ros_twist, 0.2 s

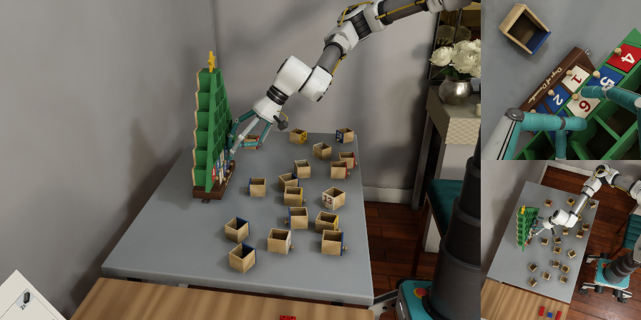R 683 -94 102, 58 11 -81, 79 16 59, 57, tips 0 30 179, 33 18 199, -33 19 200. Camera 515 976 653, 12 -88 -47, -99 -12 -5

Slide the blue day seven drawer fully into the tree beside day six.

twist: {linear: {x: 0.000, y: 0.002, z: -0.001}, angular: {x: 0.00, y: 0.00, z: 0.00}}
gripper: {position: 0.058}
thumb: {thumb_x: 0.000, thumb_y: 0.000, thumb_z: 0.000}
index: {index_x: 0.000, index_y: 0.000, index_z: 0.000}
middle: {middle_x: -0.006, middle_y: 0.009, middle_z: -0.001}
